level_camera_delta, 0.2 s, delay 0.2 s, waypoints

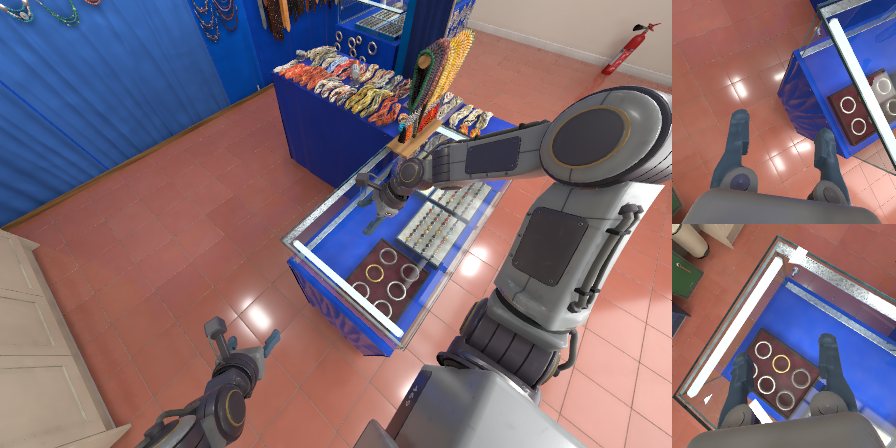R 78 504 316, -52 85 -6, -11 0 99, 72. L -168 516 25, -8 84 54, 99 0 15, 72. Base. Head -48 60. Camera 823, 0 86 50, 100 0 0

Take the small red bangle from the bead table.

R501500501501499500500 L502500501 B500398499
